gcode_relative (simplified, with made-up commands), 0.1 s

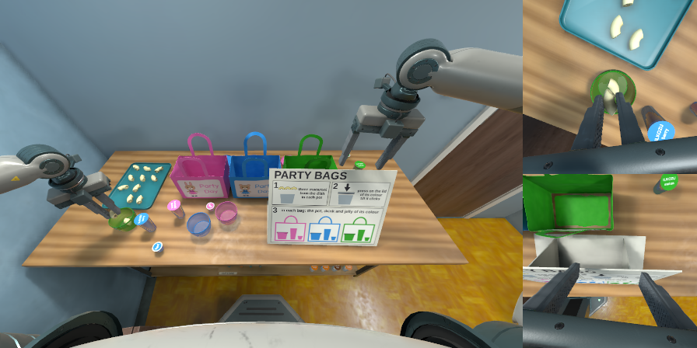R 502 -296 290, 0 0 -100, -14 -99 0, 96. L 439 535 98, 0 0 -100, 55 -84 0, 20. Base. Head 0 49. Camera 133 1 659, 66 0 -75, 0 -100 0

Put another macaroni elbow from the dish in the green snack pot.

T2 G91 G1 X-0.5 Y-0.1 Z-3.6 A0.0 B0.0 C0.0 S16.4
